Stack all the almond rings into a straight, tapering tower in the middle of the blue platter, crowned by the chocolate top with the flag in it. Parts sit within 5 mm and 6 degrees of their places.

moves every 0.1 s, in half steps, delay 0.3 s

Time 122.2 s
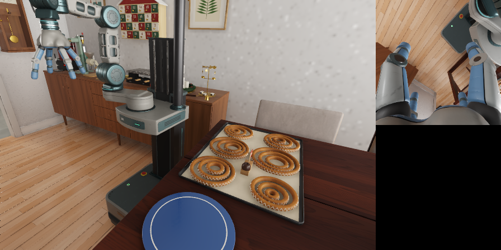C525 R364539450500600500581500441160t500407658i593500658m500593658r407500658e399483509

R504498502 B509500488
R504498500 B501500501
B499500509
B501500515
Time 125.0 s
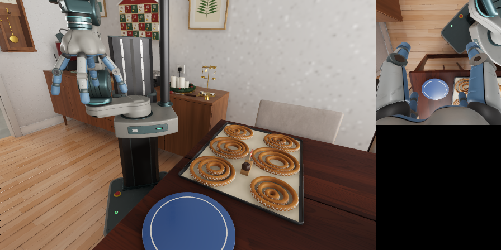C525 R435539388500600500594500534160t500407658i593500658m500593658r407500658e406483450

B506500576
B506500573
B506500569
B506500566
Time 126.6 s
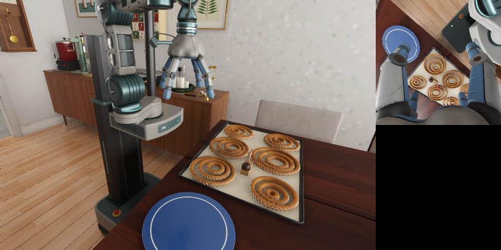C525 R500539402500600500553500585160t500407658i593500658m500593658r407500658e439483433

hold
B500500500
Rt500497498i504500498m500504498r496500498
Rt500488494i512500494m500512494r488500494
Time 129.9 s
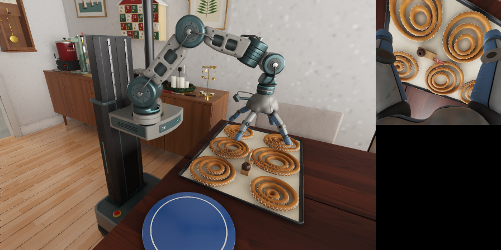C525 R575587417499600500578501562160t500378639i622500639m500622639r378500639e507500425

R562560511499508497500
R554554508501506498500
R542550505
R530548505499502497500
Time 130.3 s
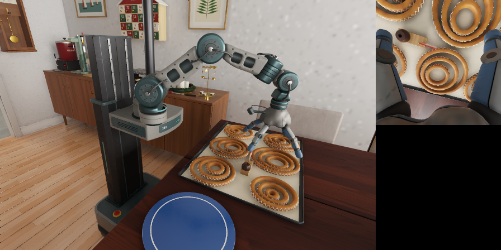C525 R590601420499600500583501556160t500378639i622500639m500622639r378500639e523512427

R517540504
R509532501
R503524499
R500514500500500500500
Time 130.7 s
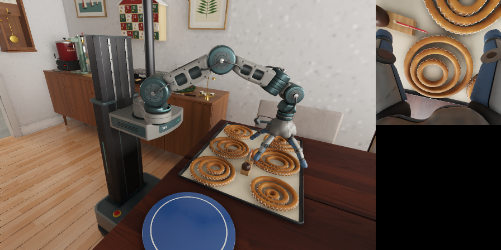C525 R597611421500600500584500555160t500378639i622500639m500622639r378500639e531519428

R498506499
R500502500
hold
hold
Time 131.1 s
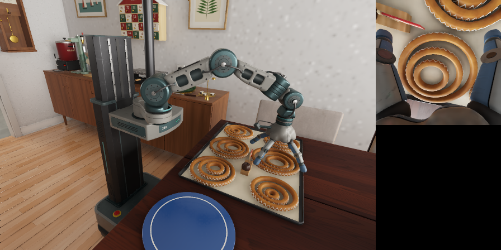C525 R598615421500600500584500554160t500378639i622500639m500622639r378500639e532521428

R504506498t500504503i496500503m500496503r504500503
R507510497t500513509i487500509m500487509r513500509
R507512497t500513508
R503508499t500511507i489500507m500489507r511500507
R500504500t500511507i493500505m500493505r507500505
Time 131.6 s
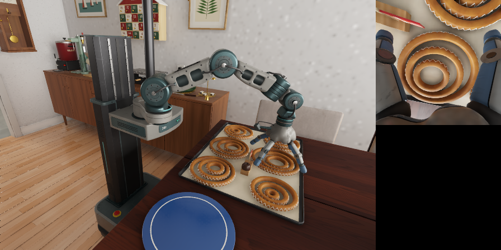C525 R598616421500600500584500554160t500383643i617500643m500617643r383500643e533522428

Rt500512508i486500509m500486509r514500509
Rt500501500i495500503m500495503r505500503
Rt500501500i493500503m500491504r507500503
Rt500503500i491500503m500490504r508500503
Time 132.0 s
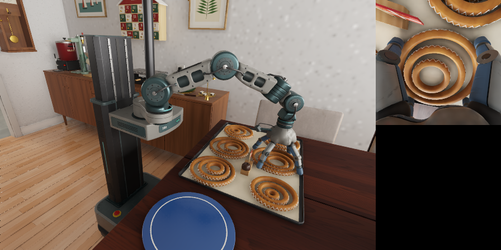C525 R599617421500600500584500554160t500397652i605500651m500606650r395500651e533522428

hold
R500496500
R500488500t500503502
R500476500
R500454500t500504502
R498436499
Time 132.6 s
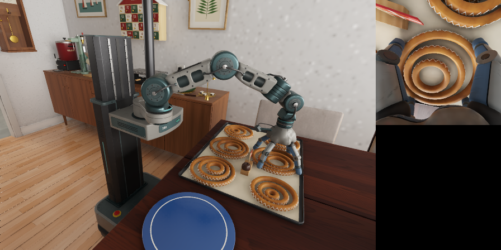C525 R599617421500600500584500554160t500397651i604500651m500605651r397500651e533522428

R491430492e477474495
R480434483
R461444464m500492504
R444458450
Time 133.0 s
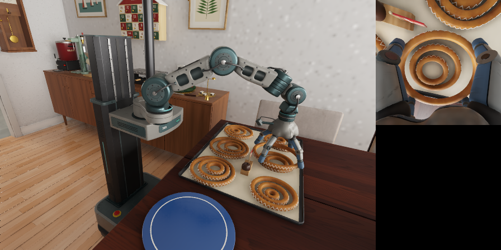C525 R598606421500600500584500555160t500397651i604500651m500605651r397500652e530517428

R429470436
R421478431
R420486428
R420490428
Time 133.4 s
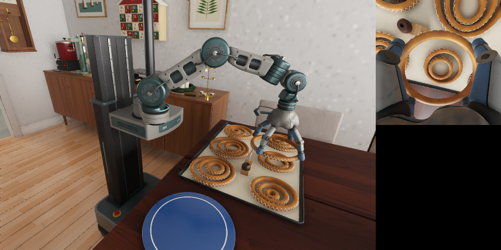C525 R589596412500600500584500555160t500397651i604500651m500605651r397500652e519509422

R420494428
R418496427e439486469
R418498427e438490470
R419500430e442490472
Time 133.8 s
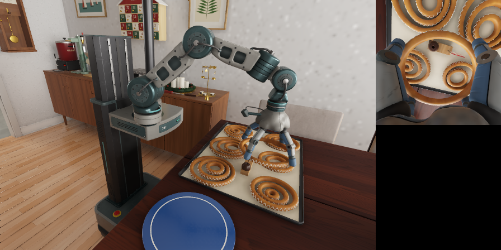C525 R572593397500600500584500555160t500397651i604500651m500605651r397500652e505503415

R419500430e446490473
R420502428e448492474
R418504427
R420504428
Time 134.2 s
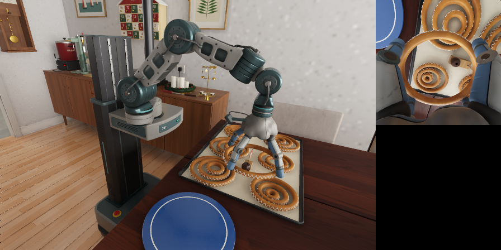C525 R554593381500600500584500555160t500397651i604500651m500605651r397500652e492501409

R420506428
R420508428
R419510430t500505502i493499503r506499502
R421510431i493499503m500493503r506499502
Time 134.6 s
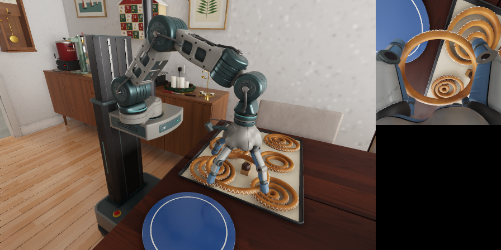C525 R537594366500600500584500555160t500397651i604500651m500605651r397500652e482500403

R428510435i493499503r506499503
R434512439i493499503r507499503
R442512449i492499504r507499504e472516477
R453514458
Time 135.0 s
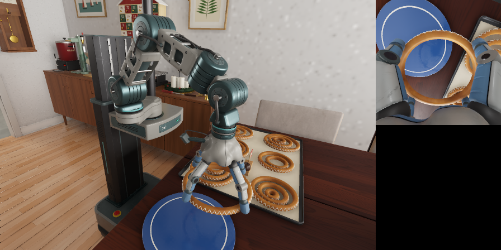C525 R520596351500600500584500555160t500398651i604500651m500605651r396500651e474501397

R467518470
R478520479
R488518490i493499504r507499503
R495512497i493499504r507499503
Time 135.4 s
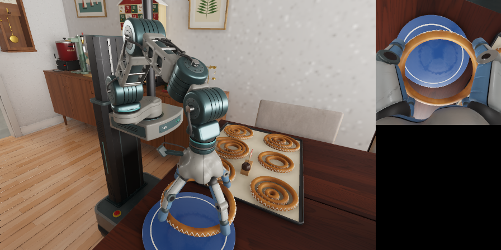C525 R508599340500600500584500555160t500398651i604500651m500605651r396500651e469504392

Ri492499504r507499503
R502502501i492499503r507499503
Ri493499503r507499503
Ri493499503r507499503
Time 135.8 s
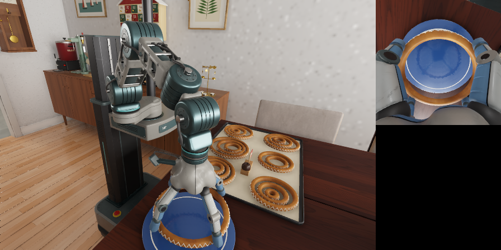C525 R506603338500600500584500554160t500398651i604500651m500605651r397500651e469505391

R500500500i493499503r507499503
R499508502i493499503r507499503
R497518501i493499503r507499503
R496530500i493499504r507499504
R496536500i493499504r507499504
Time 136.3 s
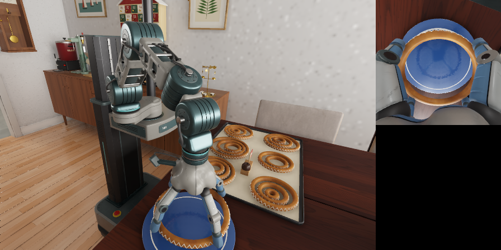C525 R506603338500600500584500554160t500398651i604500651m500605650r397500651e469505391

R497538501i493499504r507499504
R500534500i493499503r507499503
R500528500i493499503r507499503
R500518500i493499503r507499503
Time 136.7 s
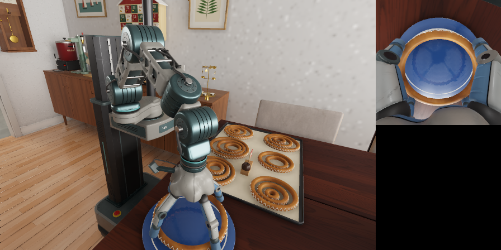C525 R505610338500600500584500554160t500398651i604500651m500605651r397500651e470508389

Ri493499503r507499503
Ri493499503m500494503r507499503
Ri493499503r507499503
Ri493499503r507499503
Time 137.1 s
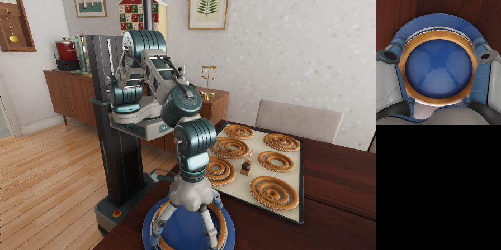C525 R505615338500600500584500554160t500398651i604500651m500605651r397500651e471510388

R500500500t500503502i495499503m500495503r505499503
Rt500501501i498500501m500498501r502500501
R500496500t500499499i501500499m500501499r499500499
R500486500t500497497i503500497m500503497r497500497
R501474503t500495496i505500496m500505496r495500496
R504464512t500485491i515500490m500515490r484500490
R512456526t500485492i514500492r485500491
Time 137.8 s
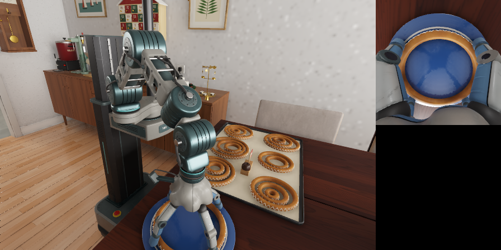C525 R505615338500600500584500554160t500397650i605500650m500606650r396500650e471509388

R524458551500504500500t500489494i511500494
R534466576500506500500t500496497i505500497m500504497e499470547
R543476593500508500500
R542482598502510501500t500499499r499500499
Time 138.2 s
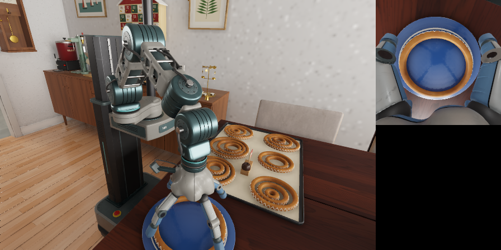C525 R507606342500600500584500554160t500381641i618500641m500618641r381500641e470503393

R547488598503510499500
R548492599503510499500
R546494603502512501500
R547496601500512500500
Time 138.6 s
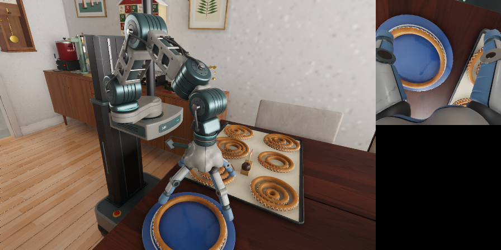C525 R516602362500600499588500548160t500379640i621500640m500620641r379500640e471497405

R547498601500510500500
R546500600503510499500
R547502601503510499500e521500534
R547504601502510501500
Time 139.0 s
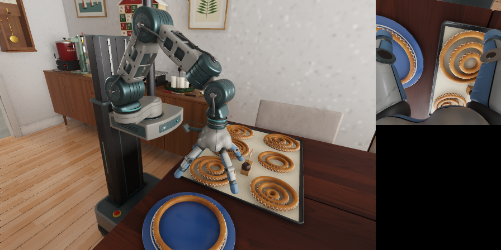C525 R526601384500600499592500540160t500378639i621500640m500620641r379500639e475493414

R544504602500510500500
R546508600500510500500
R546510600503510499500
R546512600503510499500
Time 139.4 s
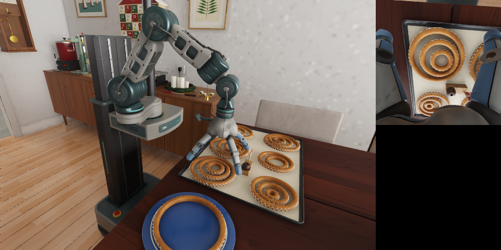C525 R536601405500600499594500533160t500378639i621500640m500620641r379500639e481493422

R547514598501510498500
R544520594500510500500
R536526582e540522535
R529532566500502500500
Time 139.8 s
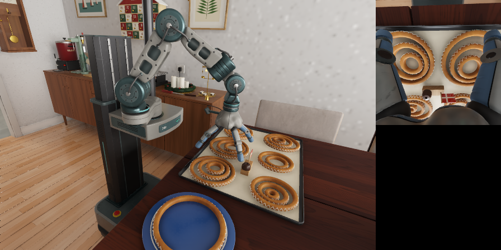C525 R546603427500600500597500525160t500378639i621500640m500620641r379500639e490494430

R518536542501502498500
R513540525
R505532510
R500518500
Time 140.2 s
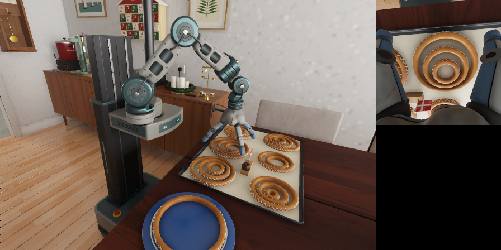C525 R553609443500600499598501521160t500378639i621500640m500620641r379500639e499499436

R498508499
hold
hold
hold
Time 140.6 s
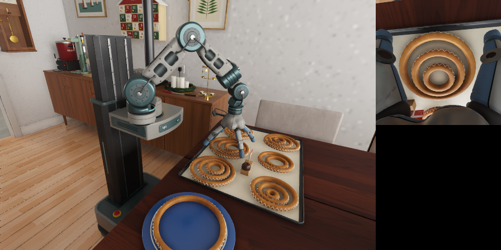C525 R554615445500600500598500520160t500378639i621500640m500620641r379500639e502501437

R501504498t500513509i487500508m500487509r513500509
R499506497
R498506499t500512508i488500508m500488508r512500508
R498506499t500509505i491500506m500492505r508500505
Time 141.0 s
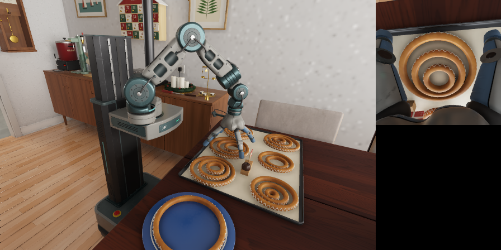C525 R554616445500600500598500521160t500381642i619500641m500618642r381500641e502501437

Rt500514509i487500509m500486509r515500509
Rt500513508i487500508m500487508
Rt500507503i488500506m500488505r512500506
Rt500502500i496500501m500495501r501500500
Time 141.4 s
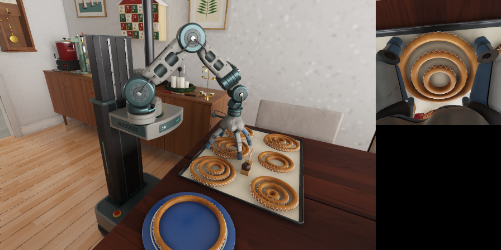C525 R554617445500600500598500521160t500398652i604500651m500603652r396500651e502502437

Rt500505501i492500503m500491503r506500502
R500498500t500506502i490500504m500490504r508500503
R500496500
R500486500
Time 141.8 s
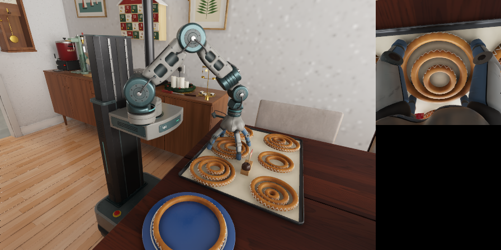C525 R554617445500600500598500521160t500400653i601500653m500600653r400500653e502502437

R500474500
R499452497
R496436491
R487432473
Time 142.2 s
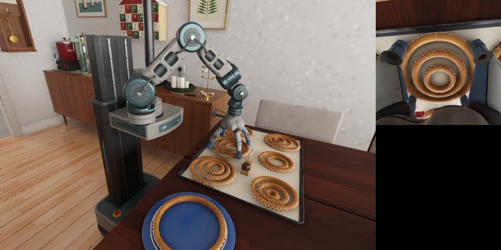C525 R554614445500600500598500521160t500401653i601500653m500599654r400500654e501500437

R476438452
R468452427
R460468410
R456480401
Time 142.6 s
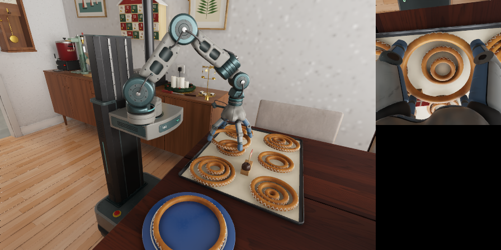C525 R551600439500600500598500521160t500401653i601500653m500599654r400500654e492494433

R454488400
R454494400e459504467
R454500400e465506469
R453502399
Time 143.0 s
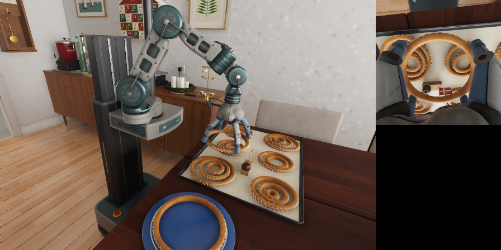C525 R542595419500600500598499521160t500401653i601500653m500599654r400500654e482491426

R456506398
R454508400
R454508400
R454510400
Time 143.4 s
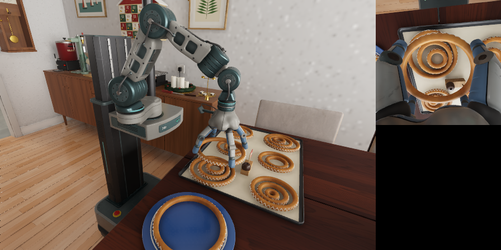C525 R532596397500600500598500521160t500401653i601500653m500599654r400500654e475492419

R454512400
R454514400
R454516400
R455516403e488530452
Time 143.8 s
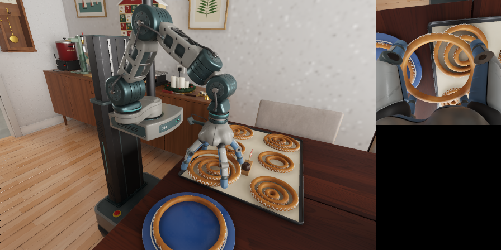C525 R522598376500600501598500521160t500401653i601500653m500599654r400500654e472494410

R457518407
R461518416
R467520425t500505503m501492504
R473520438
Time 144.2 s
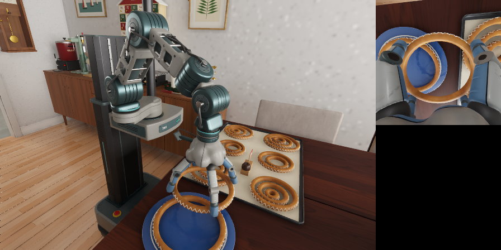C525 R513602355500600501598500521160t500401653i601500653m500599654r400500654e470500399

R477520450
R487522468
R495526482
R497522493
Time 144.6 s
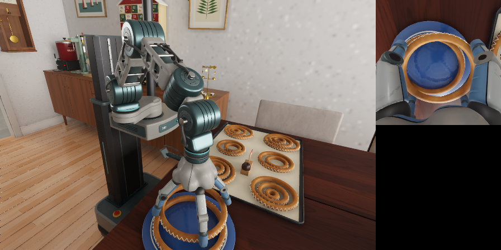C525 R506606341500600501598500521160t500401654i601500653m500599654r401500654e469505391

R499514497
R499506502
hold
hold
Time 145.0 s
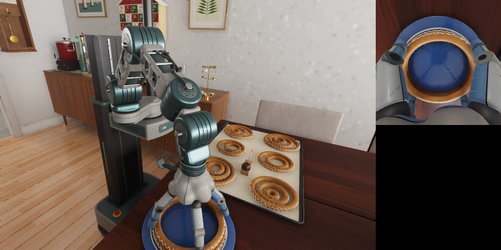C525 R505611338500600500598500521160t500401654i601500653m500599654r401500654e470508389

hold
Rt500503501i496500502m500496502r504500502
R500496500t500499500i499500500m500499500r501500500
R500490500t500498499i502500499m500502499r498500499
R501482503t500496497i504500497m500504497r496500497
R506480516t500490492i511500492m500512491r489500492
R513482532t500484489i515500490m500517488r484500490
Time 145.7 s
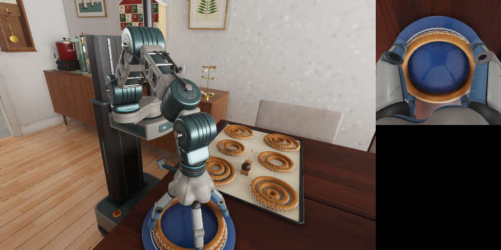C525 R505611339500600500598500521160t500399654i602500653m500600654r400500653e470507389

R521482556500498500500r487500492
R527484577m500508495r492500495
R535486591502496501500i503500498e502476549
R537490599502496501500
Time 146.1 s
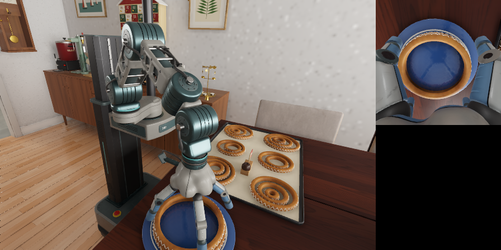C525 R508606345500600500598500521160t500384643i615500644m500615643r386500644e470503394

R537492602500496500500r499500499
R540492601500496500500
R540496601502496501500
R536500601503494499500
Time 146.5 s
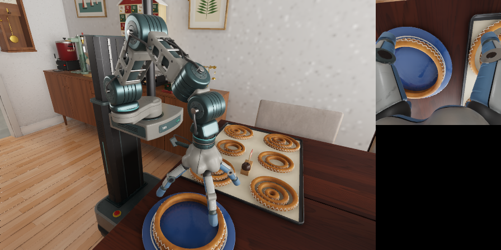C525 R514604363500600499597500523160t500383642i617500642m500618642r383500642e471497405

R535506598503494499500
R534512592
R531522579502498501500
R524530560500496500500e524512518
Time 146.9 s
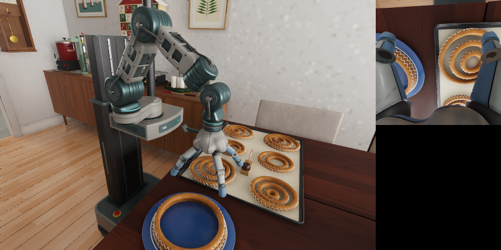C525 R523604385500600499596500526160t500383642i617500642m500618642r383500642e474494414

R515538536
R505540518
R503532507
R501520503
